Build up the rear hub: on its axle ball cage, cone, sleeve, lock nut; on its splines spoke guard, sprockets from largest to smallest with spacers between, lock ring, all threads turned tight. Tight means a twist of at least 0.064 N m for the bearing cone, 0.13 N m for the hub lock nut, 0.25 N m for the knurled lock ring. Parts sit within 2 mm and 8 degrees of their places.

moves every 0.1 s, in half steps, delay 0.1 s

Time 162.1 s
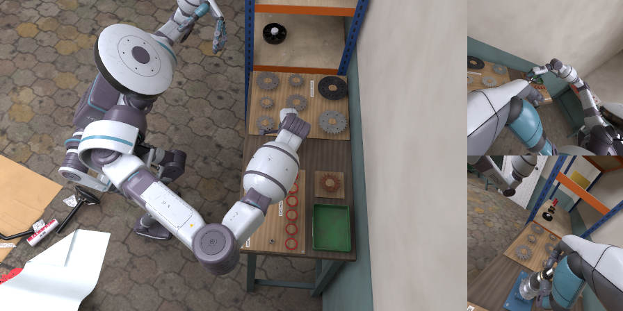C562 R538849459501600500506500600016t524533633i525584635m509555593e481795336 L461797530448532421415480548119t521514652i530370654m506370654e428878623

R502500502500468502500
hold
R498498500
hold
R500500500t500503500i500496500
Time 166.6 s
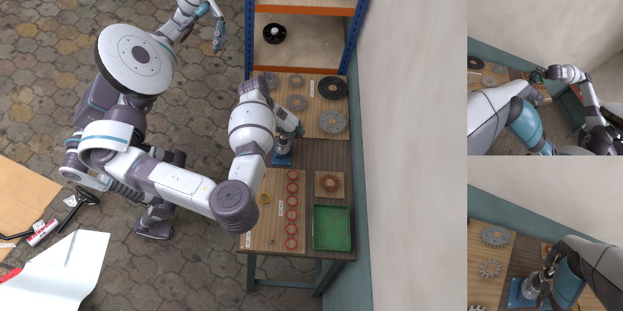C562 R537849459500600501588500452018t523531633i528585635m509555586e493777359 L461797530448531421415480548119t521514652i530370654m506370654e427878623

Rt501501500i498499500m500500506
R500498500m500500507
R500496500m500499503
R500484500
R500470500m500500498
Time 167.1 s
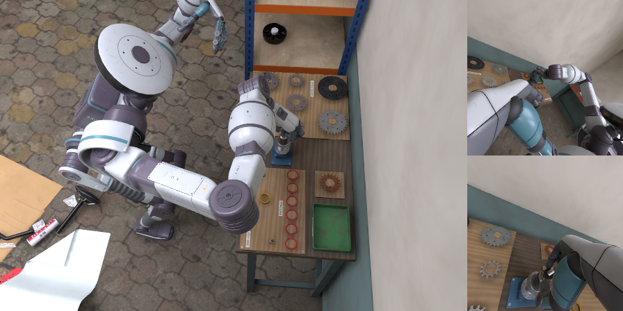C562 R537849459500600500588500452016t524533633i526584635m509554595e493777359 L461797530448531421415480548119t521514652i530370654m506370654e427878623

R500454500
R500446498e486470500
R499452492
R498462482
R494480463500496500500
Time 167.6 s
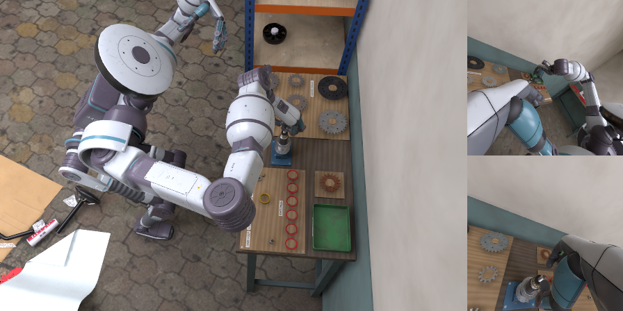C562 R536837458500600500588500452016t524533633i526584635m509554593e490771358 L461797530448531421415480548119t521514652i530370654m506370654e427878623

R492496445500490500500
R491514424500482500500e447522417
R489526408500476500500e429532399
R486534400500472500500e416548390
R484542399500470500500e408560391
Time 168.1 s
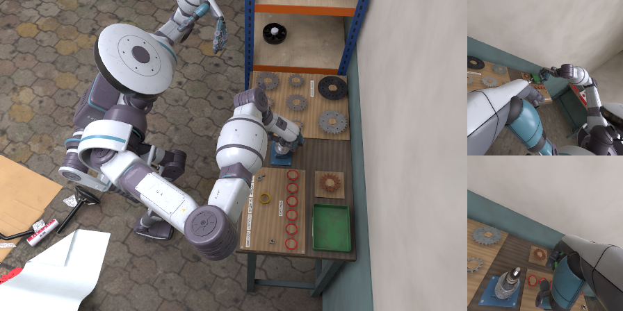C562 R534839440500600500594500465016t524533633i526584635m509554593e478775341 L461797530448531421415480548119t521514652i530370654m506370654e427878623

R486546400500470500500e399562396
R486548400500470500500e392564405
R486548400500470500500e385560414
R486548400502470500500e378558423
R486546400502470500500
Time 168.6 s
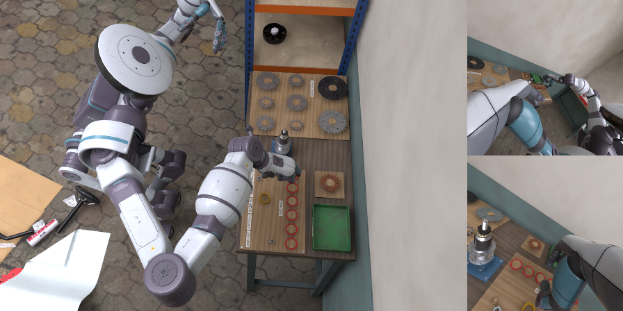C562 R530851413500600499600500493016t524533633i526584635m509554593e451791314 L461797530448531421415480548119t521514652i530370654m506370654e427878623

R486546400500470500500
R486546400500470500500
R486548400500470500500
R488548400502470500500e398536474
R488546400502470500500e405528483
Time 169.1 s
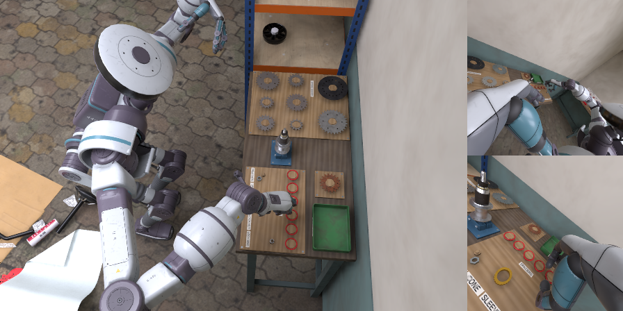C562 R526864386500600499598500521016t524533633i526584635m509554593e420806301 L461797530448531421415480548119t521514652i530370654m506370654e427878623

R489542408500474500500
R489538418500478500500
R491530439500484500500
R495520459500492500500
R496510479
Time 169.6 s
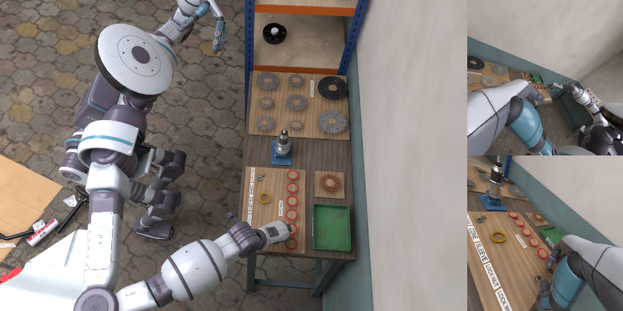C562 R523873366500600500591500540016t524533633i526584635m509554593e401812298 L461797530448531421415480548119t521514652i530370654m506370654e427878623

hold
hold
hold
hold
R505506509
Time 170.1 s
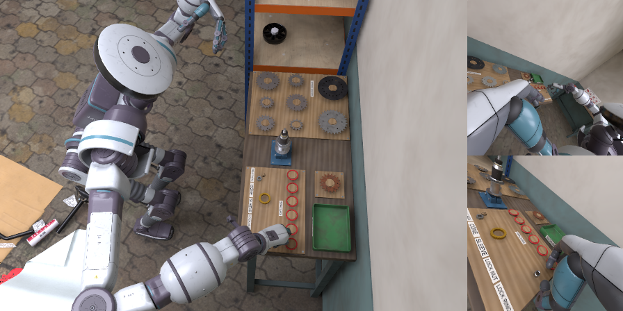C562 R523874364500600500591500541016t524533633i526584635m509554593e400812298 L461797530448531421415480548119t521514652i530370654m506370654e427878623

R508514517
R508524519
R506528517
R503532508
R502532502
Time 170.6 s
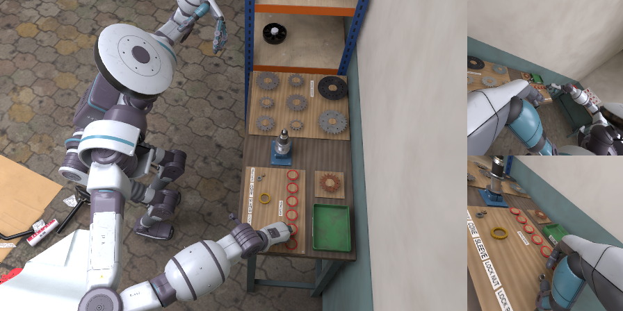C562 R525879368500600500591500541016t524533633i526584635m509554593e403813298 L461797530448531421415480548119t521514652i530370654m506370654e427878623

R500528500
R500518500
R500510500
hold
R498506500
hold
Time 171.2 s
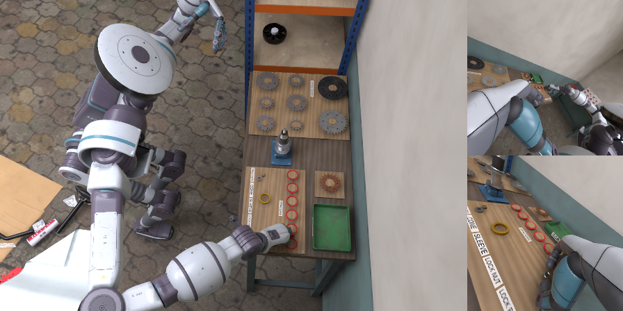C562 R525884368500600500591500541016t524533633i526583634m509554593e404814298 L461797530448531421415480548119t521514652i530370654m506370654e427878623

Ri499500502
Rt500500501
hold
Ri499501502
Rt500502500i500499501
Rt500505500i501495501
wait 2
Ri500496501
Rt500501500i500496501
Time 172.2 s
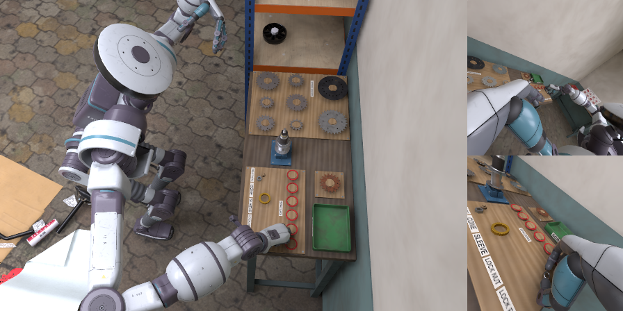C562 R525884368500600500591500541009t524537634i527578635m509554593e404814298 L461797530448531421415480548119t521514652i530370654m506370654e427878623

Rt500501500i500496501
Rt500503500i500496501
Rt500504500i500496501
Rt500504500i501496501
Rt500500499i500499500
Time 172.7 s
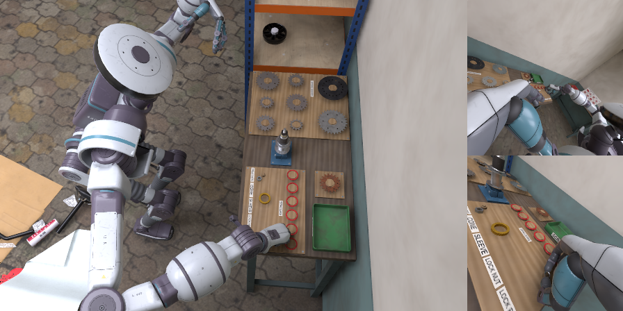C562 R525884368500600500591500541003t524540634i527573635m509554593e404814298 L461797530448531421415480548119t521514652i530370654m506370654e427878623

Rt501503498i501497498m500500497
Rt501506497i501494497m500499496
Rt501508497i501494497
Rt501508497i501493497m500500496
Ri501493498m500500496
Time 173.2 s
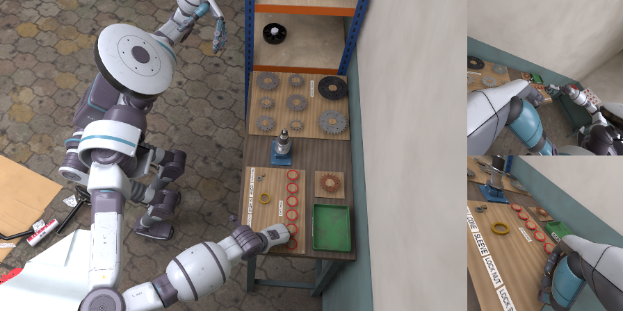C562 R525884368500600500591500541001t524541632i527571634m509554590e404814298 L461797530448531421415480548119t521514652i530370654m506370654e427878623

R498502498m500500496
Rm500500496
R498500500
Ri501493497m500500496
R500498500
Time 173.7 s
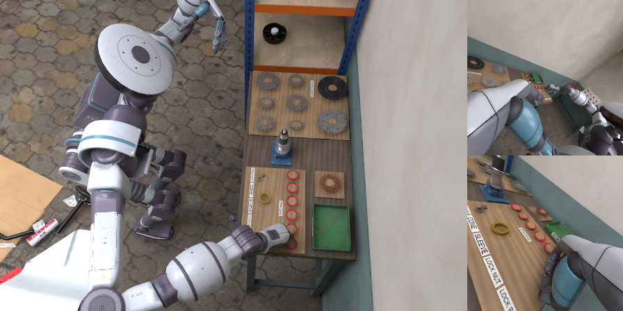C562 R525884368500600500591500541001t524541632i527571635m509554584e404814298 L461797530448531421415480548119t521514652i530370654m506370654e427878623

R500494498m500500497
R500488500
R500474502m500501498
R501458506
R502452516500498500500e510482499
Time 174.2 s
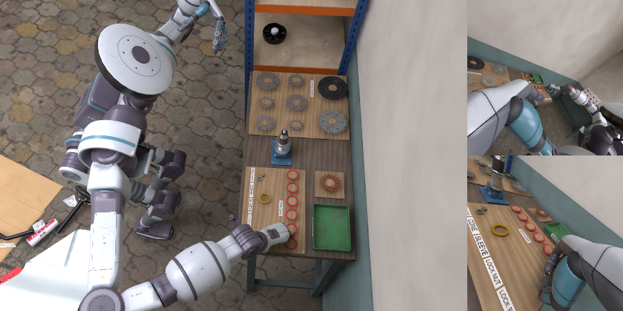C562 R525880368500600500591500541001t524541632i527571635m509554580e404813298 L461797530448531421415480548119t521514652i530370654m506370654e427878623

R506456533
R509456557500496500500
R511458580500492500500
R513454592500490500500
R515452596500490502500e579470515
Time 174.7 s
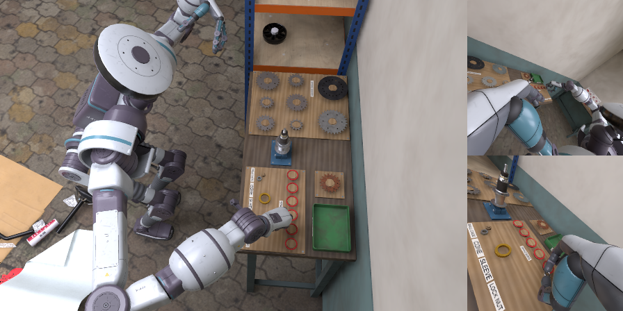C562 R527869380500600500590500544001t524541632i527571635m509555579e411809299 L461797530448531421415480548119t521514652i530370654m506370654e427878623

R515450598500490500500e580464521
R515450598500490500500e580462523
R515450598500490500500e581464528
R514448600502490500500e583460534
R514450600502490500500e584460540
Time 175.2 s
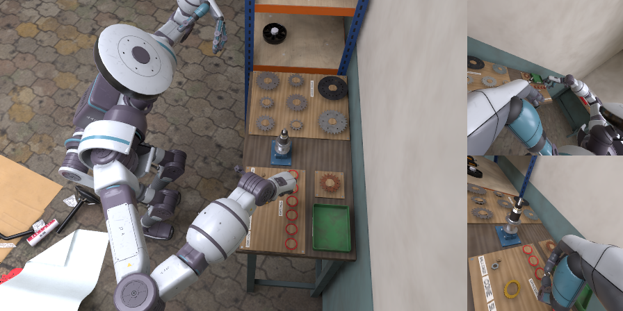C562 R530856405500600499586501552001t524541632i527571635m509555579e433800305 L461797530448532421415480548119t521514652i530370654m506370654e428878623

R515450598500490500500e583460544
R515450598500490500500e581460548
R515450598502490498500e576458553
R514454600502490498500e574460555
R514458600502490500500e575464561
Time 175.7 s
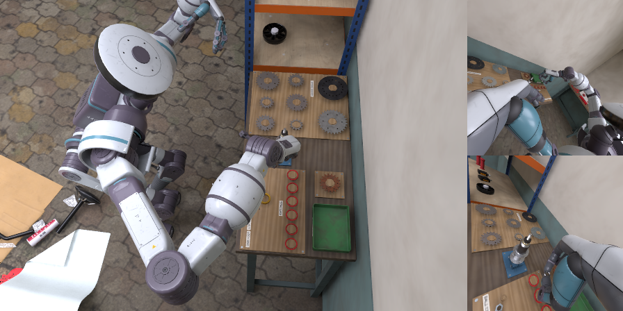C562 R534842432500600500581501559001t524541632i527571635m509555579e455788317 L461797530448532421415480548119t521514652i530370654m506370654e427878623

R513468596500490500500e569466560
R512480586500492500500e562474558
R510490568502494498500e545482546
R507500547e532492534
R503512525
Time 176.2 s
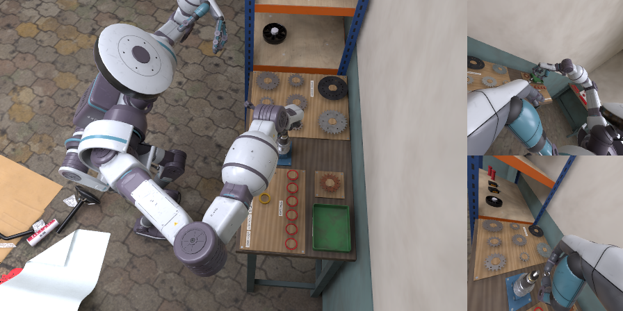C562 R538835456500600500576501565001t524541632i527571635m509555579e472780332 L461797530448531421415480548119t521514652i530370654m506370654e427878623

R501518510
R502516502500500500500
hold
hold
hold
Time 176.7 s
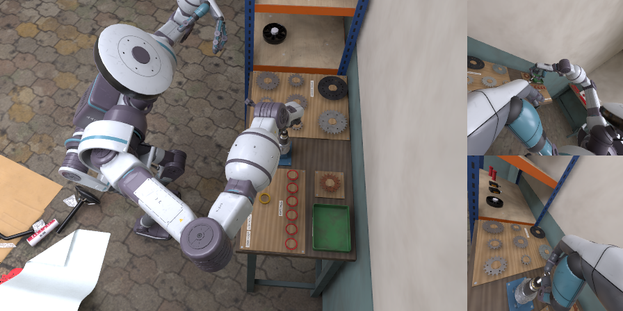C562 R539838459500600500575500566001t524541632i527571635m509555579e475781335 L461797530448531421415480548119t521514652i530370654m506370654e427878623

hold
R498506498
R498514498
R498516498
R500512500
Rt502507498i502493496m500501499
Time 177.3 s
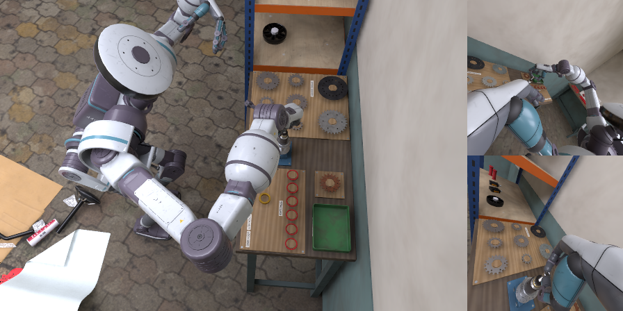C562 R538840459500600500575500566001t524541632i527571635m509555579e475782334 L461797530448531421415480548119t521514652i530370654m506370654e427878623

hold
hold
R500510500
R500520500
R500522500
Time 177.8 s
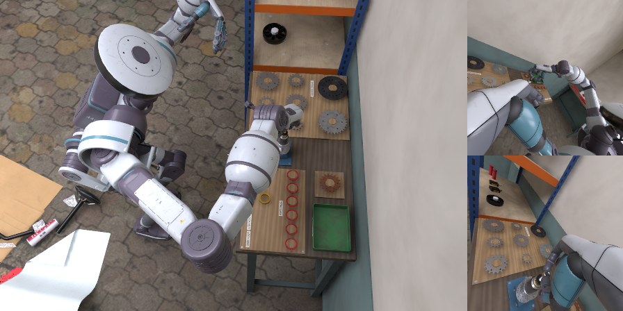C562 R538841459500600500575500566002t525541633i528571635m509556578e475783334 L461797530448531421415480548119t521514652i530370654m506370654e427878623

R500518500
R500514500
R500510500
R500506500
hold
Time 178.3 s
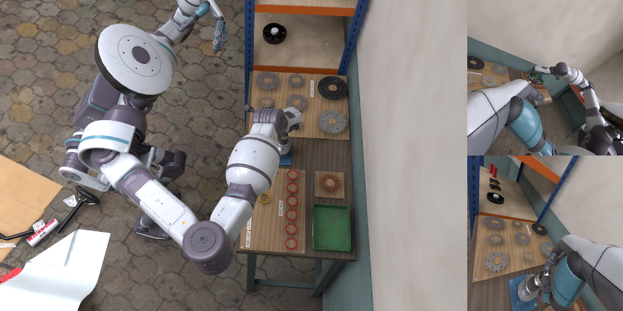C562 R538845459500600500575500566002t525541633i528571634m509556578e476785334 L461797530448531421415480548119t521514652i530370654m506370654e427878623

hold
Rt501503499i500496498
Rt500500501i500499500
Rt500499500i500501500
Rt500499500
Rt500499500i500501500
